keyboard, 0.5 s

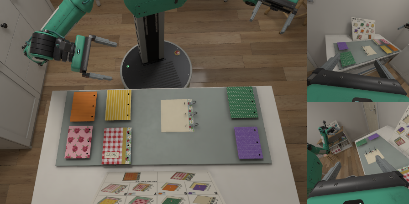R -168 632 416, 91 41 -1, -12 23 -97, 110. L 409 668 591, -46 38 -80, -88 -4 48, 110. Base. Camera 953, -3 92 38, 100 4 0

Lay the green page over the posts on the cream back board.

R> d79 f2 s23 i18 q2 l8
